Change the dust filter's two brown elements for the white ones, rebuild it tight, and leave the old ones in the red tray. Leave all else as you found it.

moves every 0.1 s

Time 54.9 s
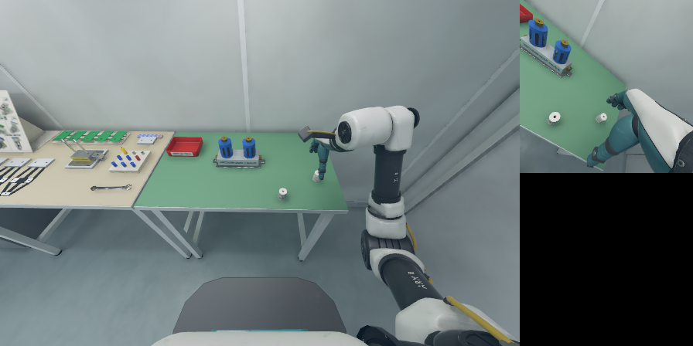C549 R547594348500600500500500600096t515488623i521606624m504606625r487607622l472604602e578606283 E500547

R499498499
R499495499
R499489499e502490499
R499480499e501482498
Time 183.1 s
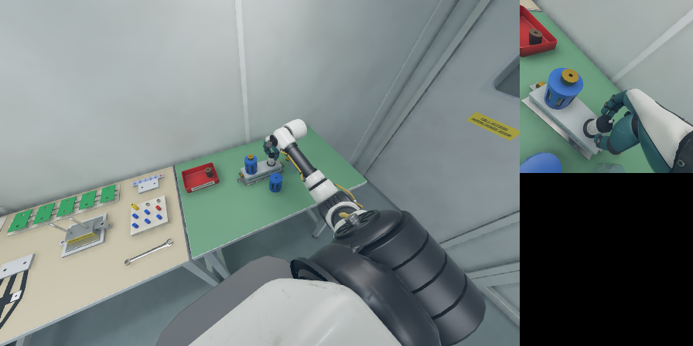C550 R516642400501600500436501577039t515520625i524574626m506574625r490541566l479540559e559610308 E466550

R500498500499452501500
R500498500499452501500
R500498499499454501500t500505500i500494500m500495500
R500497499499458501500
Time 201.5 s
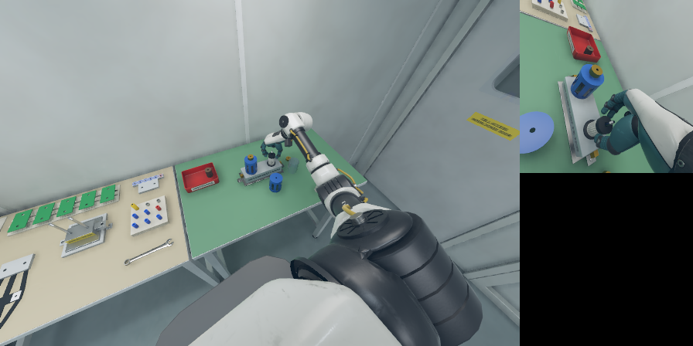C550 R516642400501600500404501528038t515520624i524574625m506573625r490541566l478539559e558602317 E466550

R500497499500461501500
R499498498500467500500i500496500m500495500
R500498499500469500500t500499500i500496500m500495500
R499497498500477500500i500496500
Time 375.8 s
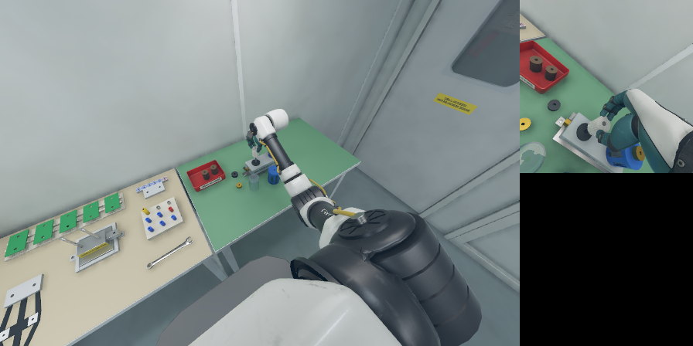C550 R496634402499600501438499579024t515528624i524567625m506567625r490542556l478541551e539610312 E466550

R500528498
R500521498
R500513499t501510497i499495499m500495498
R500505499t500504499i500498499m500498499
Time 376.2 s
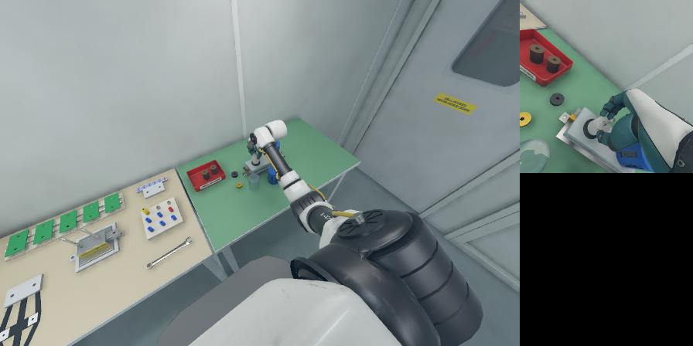C550 R496644402499600501438499579024t514528624i524566625m506567625r490543556l478541551e539612310 E466550

Rt500499500i500501500m500501500
R499499498t500497500i500503500m500503500
Rt500495500i500505500m500505500
Rt500494500i500506500m500506500r500498504l500499502
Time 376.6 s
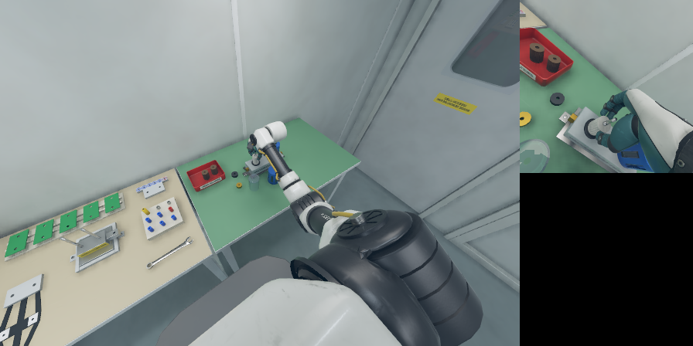C550 R496645402499600501438499579031t514524624i524570625m506570625r490543556l478541551e539613310 E466550

Rt501496500i500503500m500503500r500499504l500498505
Rr500498507l500499504
hold
Rr500500503l501500502
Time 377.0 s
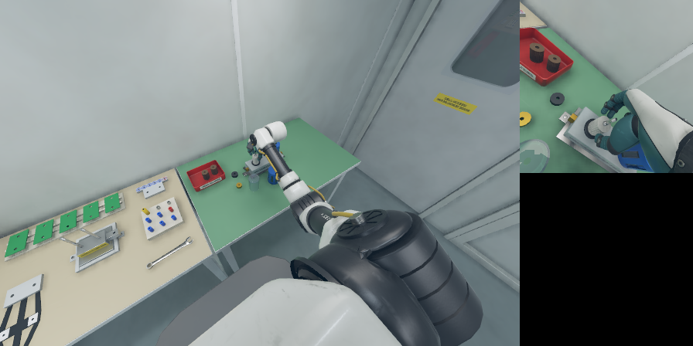C550 R496645402499600501438499579038t515520624i524573625m506573625r490540563l478540556e539613310 E466550

Rr500500502
R500498499r500500502l500500502
Rr500500502l500500502
hold
R500491499r500500501
R500480499499500499500l500499501
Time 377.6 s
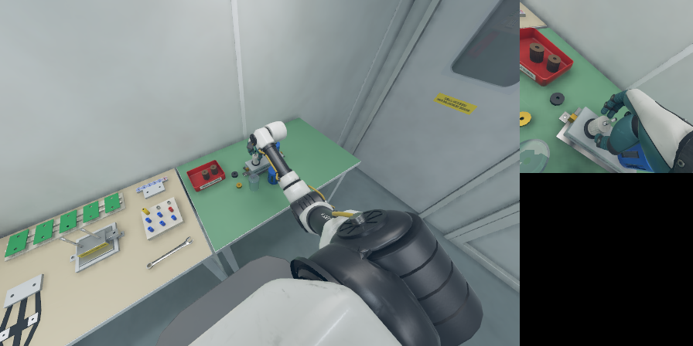C550 R496644402499600501438499579038t515520624i524573625m506573625r490541566l478540559e539612310 E466550

R499469499t500497500i500503500m500503500
R499464498
R495471496
R487484494l501500500
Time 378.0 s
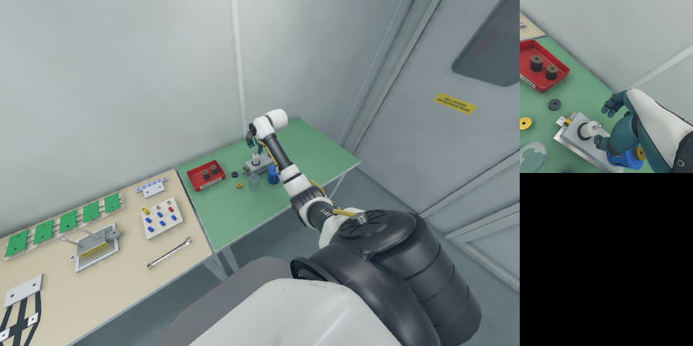C550 R496632401500600500438500579043t515518624i524575625m506576625r490540566l478539559e538610313 E466550

R477503490
R469519487
R464532485
R462539485
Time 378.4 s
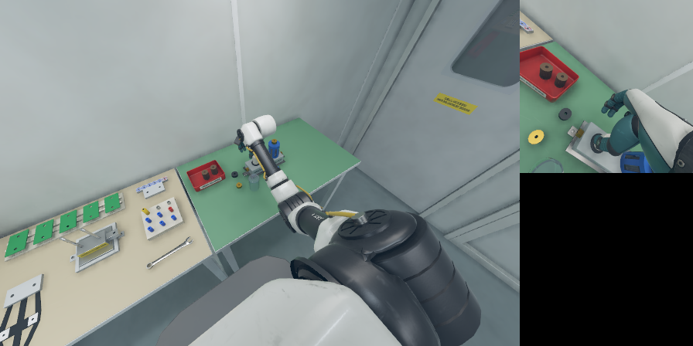C550 R484638397500600500438500579043t515518624i524576625m506576625r490540566l479539559e528613308 E466550

R464540486
R468538487
R475533489
R484524492
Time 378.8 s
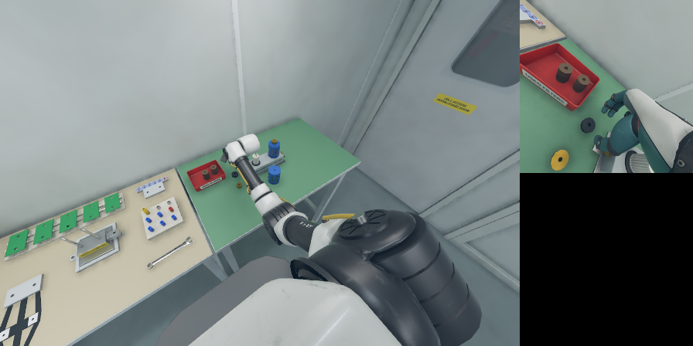C550 R471655392500600499438500579043t515517624i524576625m506576625r490540566l479539559e518616302 E466550

R491514495
hold
R499500499
R500498499
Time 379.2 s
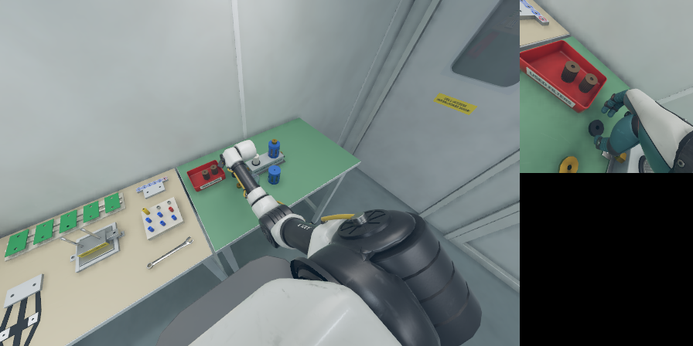C550 R469659391500600500438500579043t515517624i524576625m506576625r490540566l479539559e516616300 E466550

hold
hold
hold
R500508499
R500517499t500506500i500495500m500495500
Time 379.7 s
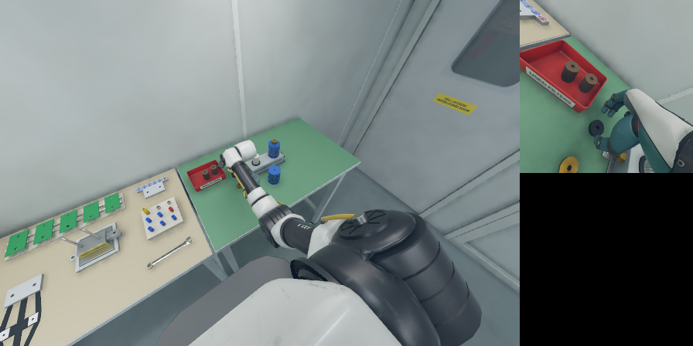C550 R469660392500600500438500579043t515517624i524576625m506576625r490540566l479539559e516616300 E466550

R500519499t500505500i499498500m500498500
R500513499t502522495i499490498m500490497r500500498l500501498
Rt500504500i500496500m500496500r500499500l500501500
R500501498t500496501m500497501l500500501
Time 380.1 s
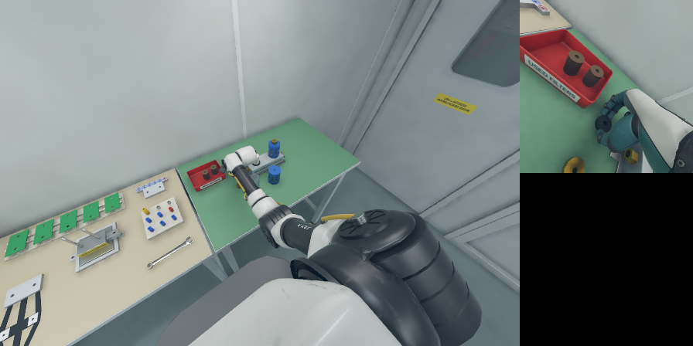C550 R469667392500600500438500579027t516528623i524570624m506571624r490540565l479540558e516616300 E466550

Rt501513497i499495500m500493499r500500499l500499500
Rt504535486i498485496m500485494r500500497l500500497
Rt506548474i497478491m499478489l501500497
R500491499500497500500t505543477r500500497l501501497
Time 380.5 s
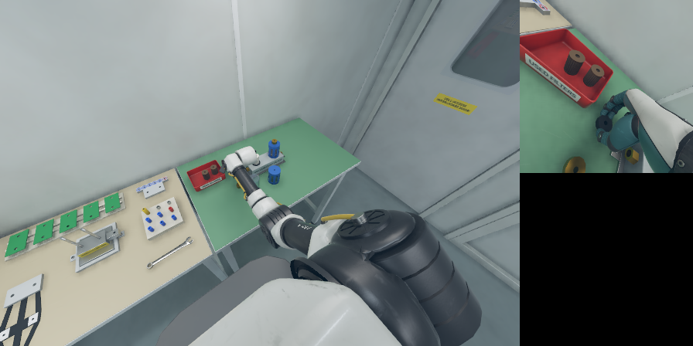C550 R469667391500600500438500579024t517530623i524568625m506570625r490540563l479539557e516616300 E466550

R500478499500494500500t504543477i497476491m499474488r500500497l501501498
R504462501501487500500t504540479i497477492m500476489l500500498
R509450502501477500500t502535484i498481494m502480492r500500497l500500498
R518445506500470500500t501529488i498486496m504484494l500500498
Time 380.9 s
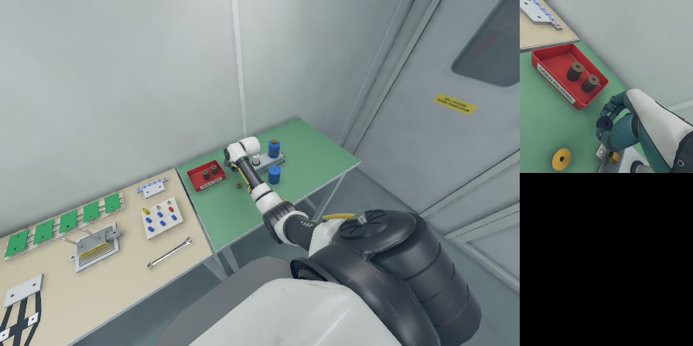C550 R471654392500600501425499566022t517530623i523566624m503569624r490540560l479540554e520615304 E466550

R526444509499467499500t499524491i499489497m503487495r500501497l500501498
R533448511499467500500t498518494i499493498m502489496l500501498
R539452513500467500500t498514496i499496499m501491497
R541463514499470500500t499512497i499497499m501492497r499501499l500501499
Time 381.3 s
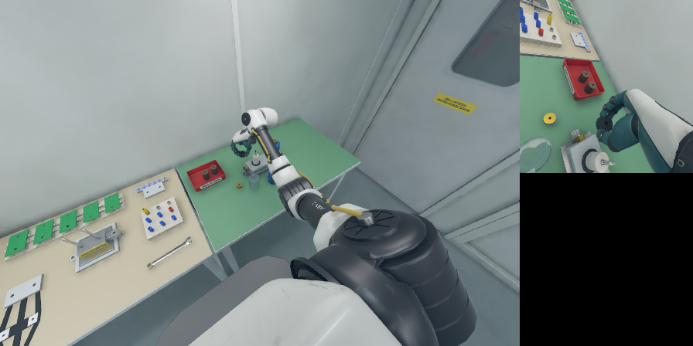C550 R484634397501600501403500525023t514529624i524565624m506570625r491540557l479541552e531603320 E466550

R538475513499474500500t500511498i499498500m500492498l500501499
R530489509499480501500t501513497m500490497r500501499
R518502505500486500500t502518495i499494499m500488496r500502499
R507507501500493500500t502516495
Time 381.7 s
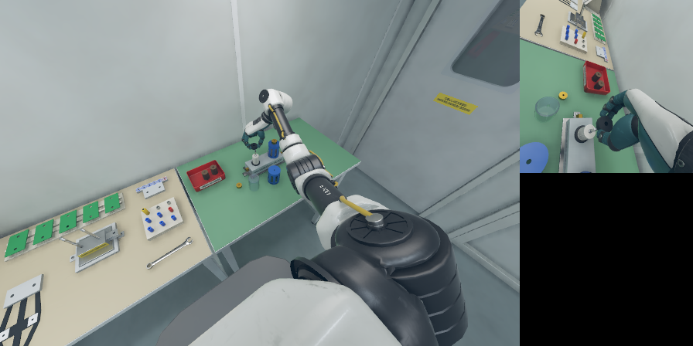C550 R496629401500600500400500495025t514529624i524566625m506570625r490542556l478542551e534592329 E466550

R501503499500497500500t502515495i499494498m500489496
R500499498t501513496i498495498m500492497
Rt501512497i498496499m500491497
Rt502517495i498494498m500489496
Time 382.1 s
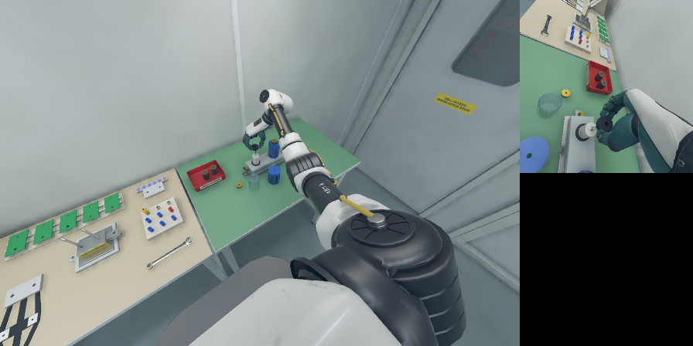C550 R496630402500600500400500492025t514528624i524566625m506570625r490543556l478542551e534591329 E466550

Rt503523492i498490497m500486495
R501499497
R502500495t502524492
R502503496t502523492m500486495
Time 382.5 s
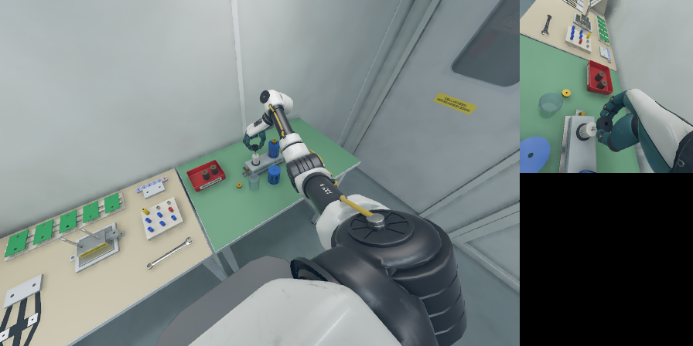C550 R497630401500600500400500492024t515529624i524566625m506569625r490543556l478542551e535592329 E466550

R501505497
R500508498
R499511498t502521493i499491497m500487495
R499514498
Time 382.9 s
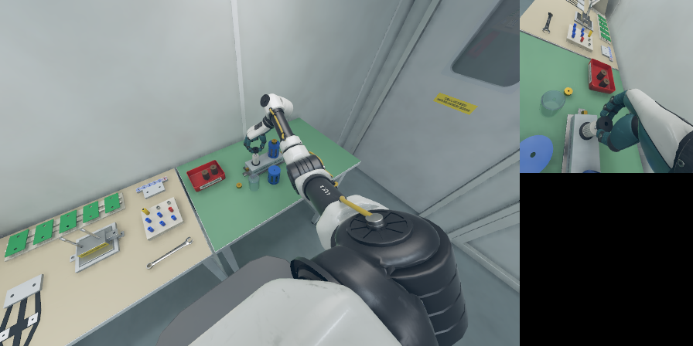C550 R497635401500600500400500492024t515529624i524566625m505569625r490543556l478542551e535592328 E466550

R500515498i499492498
R500513498t502520494i498492498
R500509498t502521493
R499504498t501520493
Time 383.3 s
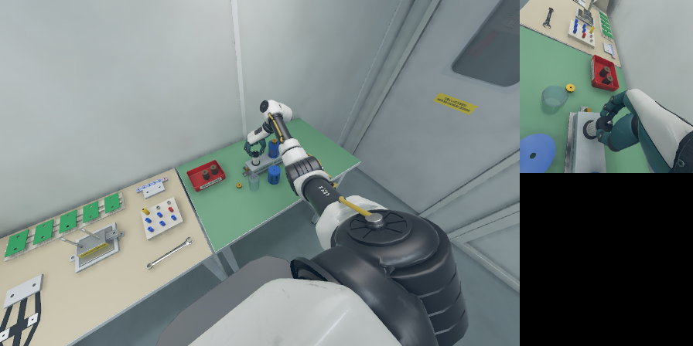C550 R497641401500600500400500492024t515529624i524566625m505569625r490543556l478542551e534593328 E466550

hold
R500499498
Rt501522493
hold
R499499499500510499500
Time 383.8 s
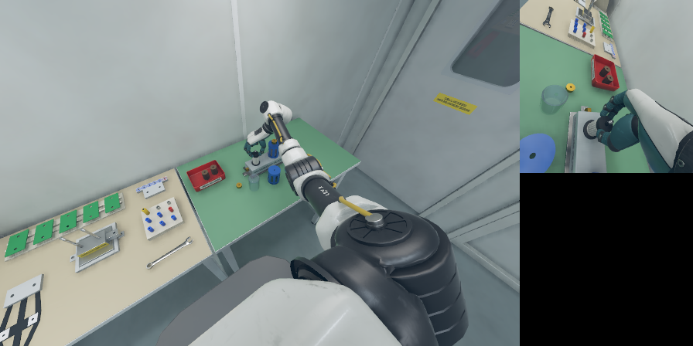C550 R497641401500600500400500492024t515529624i524566625m505569625r490543556l478542551e534593328 E466550

R498499500500526499500
R498499500501539500500
R498499500501546500500
R498499500501550500500
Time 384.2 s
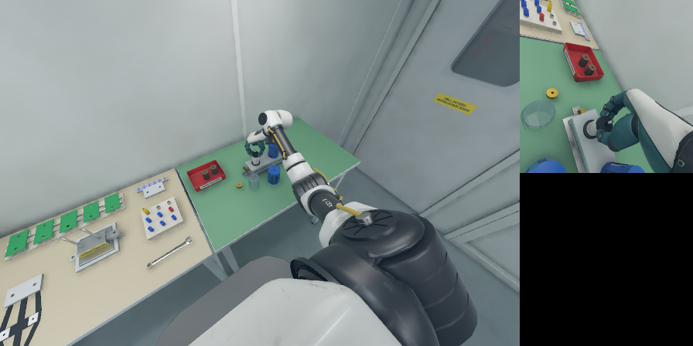C550 R496641401501600500408501540024t516528624i524566625m505569625r490543556l478542551e540605319 E466550

R498499500501553500500
R499499500501555500500
R500499500501556500500
R500499500501557500500
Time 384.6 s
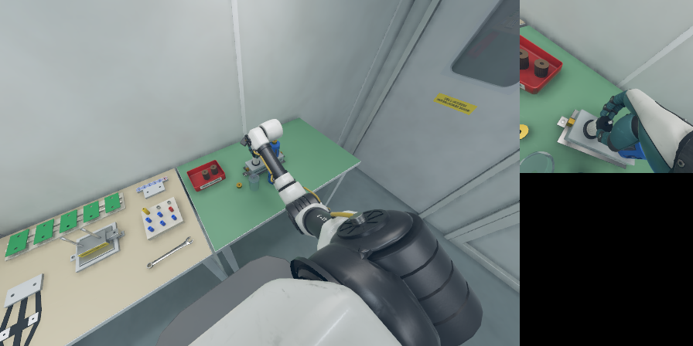C550 R496641401500600500461500592024t516529624i524566625m505569625r490543556l478542551e534614308 E466550

R500499500500558499500
R501499500500558499500
R501499499500558499500
R501499499500558499500
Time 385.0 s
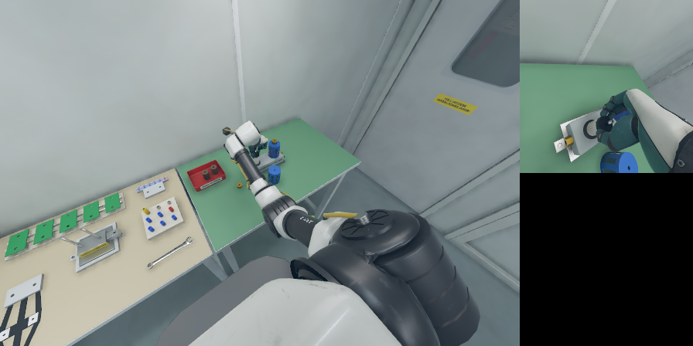C550 R496641402499600500541501591024t516529624i524566625m505569625r490543556l478542551e516612307 E466550

R501499498500554499500
R501499498500548499500
R501499497500541499500t499518494i499492498m501490497
R501499497500527499500t500508498i499497499m500496499
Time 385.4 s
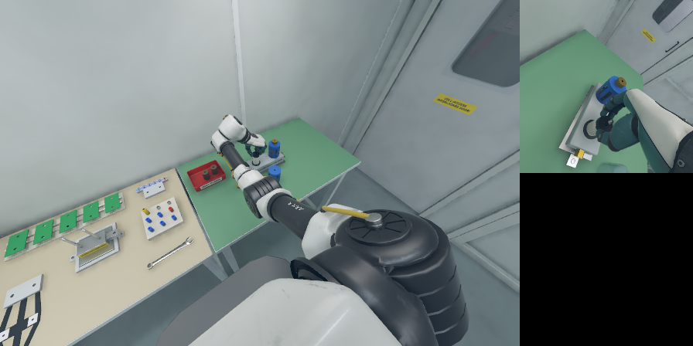C550 R496641402500600501590500543024t516528624i524566625m505569625r490543556l478542551e504598315 E466550

R501499496499509499500t500499500i500501500m500501500
R501499496499487500500t500497500i500503500m499503500
R501499496499469500500t499496500i500504500m500505500
R501499497500457500500t499496500i500504500
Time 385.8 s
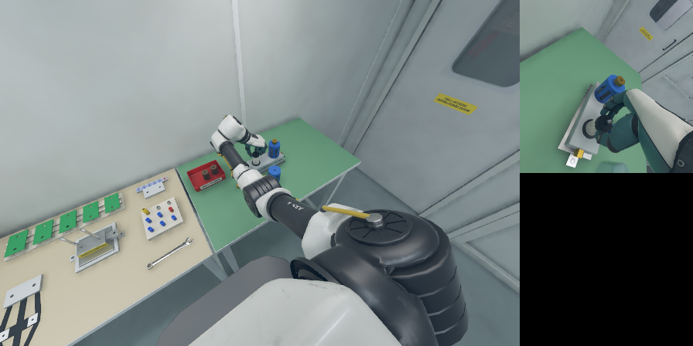C550 R496641401500600500585500553031t517525624i524570625m505572625r490543556l478542551e506601313 E466550

R500498498500449500500m500500499
R500498499500445500500t500497500m500498500r500499502l500499501
R500498499500443500500m500499500r500500503l500499503
R499498499501443501500t499498500r500500503l500499504
